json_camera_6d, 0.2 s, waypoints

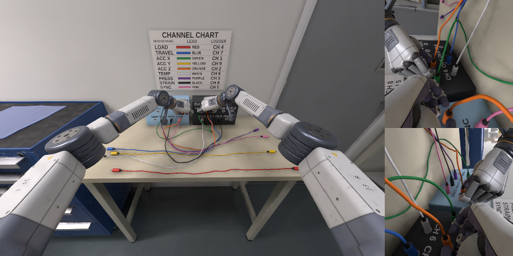R 82 -93 758, -3 20 98, -100 3 -4, 9, tips 18 30 106, 18 65 108, 7 43 74, -10 40 66, -21 39 60. L -51 -84 750, -5 18 98, -100 4 -6, 10, tips 17 -29 106, 18 -64 108, 7 -43 73, -10 -40 65, -21 -39 58. Base. Head 0 34. Camera 439, 0 -83 -55
{"right": {"position": [0.082, -0.093, 0.758], "rotation": [0.036, 0.978, -0.203, -0.999, 0.028, -0.040], "gripper": 0.009, "thumb": [0.018, 0.030, 0.106], "index": [0.018, 0.065, 0.108], "middle": [0.007, 0.043, 0.074], "ring": [-0.010, 0.040, 0.066], "little": [-0.021, 0.039, 0.060]}, "left": {"position": [-0.051, -0.084, 0.750], "rotation": [0.047, 0.983, -0.176, -0.997, 0.037, -0.061], "gripper": 0.010, "thumb": [0.017, -0.029, 0.106], "index": [0.018, -0.064, 0.108], "middle": [0.007, -0.043, 0.073], "ring": [-0.010, -0.040, 0.065], "little": [-0.021, -0.039, 0.058]}, "base": [0.000, 0.000, 0.000], "head": [0.000, 0.588]}

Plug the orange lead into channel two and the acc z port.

{"right": {"position": [0.084, -0.094, 0.761], "rotation": [0.031, 0.977, -0.213, -0.999, 0.024, -0.035], "gripper": 0.010, "thumb": [0.018, 0.029, 0.106], "index": [0.018, 0.065, 0.108], "middle": [0.007, 0.043, 0.074], "ring": [-0.010, 0.040, 0.065], "little": [-0.021, 0.039, 0.060]}, "left": {"position": [-0.052, -0.084, 0.751], "rotation": [0.045, 0.983, -0.175, -0.998, 0.035, -0.059], "gripper": 0.009, "thumb": [0.017, -0.032, 0.107], "index": [0.018, -0.062, 0.108], "middle": [0.007, -0.044, 0.073], "ring": [-0.010, -0.040, 0.066], "little": [-0.021, -0.039, 0.059]}, "base": [0.000, 0.000, 0.000], "head": [0.003, 0.590]}
